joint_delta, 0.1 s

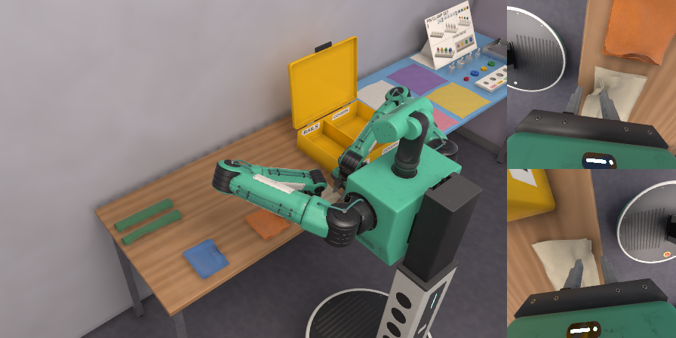R joints 87 33 -111 136 61 -79 18, 380 -104 54, 18 0 -98, -98 1 -18, 34. L joints 96 26 -119 133 65 -70 22, 387 78 52, 18 -1 -98, 98 -1 18, 34. Torso joints 620. Base. Camera -554 1061 1519, 59 -45 -67, -62 -79 -1

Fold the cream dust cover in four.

R501499502500503499500500 L502504502502503499496503 B500500500
